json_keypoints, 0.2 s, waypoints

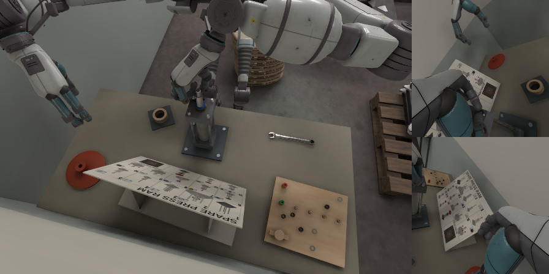R 718 -354 305, 0 0 -100, 80 60 0, 87, tips 21 4 153, 34 111 155, 10 111 155. L 617 -46 243, 14 9 -99, -66 75 -3, 0, tips 24 -43 133, 27 -71 136, 9 -55 85. Base. Camera 999 88 789, -42 -13 -90, -16 98 -6
{"right": {"points": [717.6, -353.2, 424.5, 675.2, -385.9, 304.5, 760.4, -321.4, 304.5], "thumb": [21.5, 4.2, 153.3], "index": [33.9, 111.4, 154.6], "middle": [9.6, 111.5, 154.6]}, "left": {"points": [599.9, -56.4, 361.3, 610.1, -38.4, 242.7, 623.4, -53.3, 243.3], "thumb": [24.1, -43.2, 133.1], "index": [26.9, -70.8, 136.2], "middle": [8.6, -54.8, 85.4]}, "base": [0.0, 0.0, 0.000]}

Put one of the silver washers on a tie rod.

{"right": {"points": [717.9, -352.9, 424.2, 675.6, -385.6, 304.2, 760.6, -321.1, 304.1], "thumb": [21.5, 4.5, 153.3], "index": [33.9, 111.8, 154.5], "middle": [9.5, 112.0, 154.6]}, "left": {"points": [599.8, -56.4, 356.3, 610.1, -38.4, 237.7, 623.4, -53.4, 238.3], "thumb": [24.2, -45.6, 132.2], "index": [27.2, -68.3, 135.0], "middle": [8.6, -54.8, 85.3]}}
